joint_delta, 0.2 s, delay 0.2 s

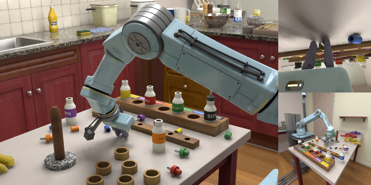R joints -22 58 -29 84 -19 50 83, 660 -30 19, 4 -47 -88, 100 8 0, 19. Torso joints 528. Camera -103 737 506, 63 -71 -31, -76 -65 -3

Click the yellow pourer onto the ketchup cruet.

R499500500501500500500481
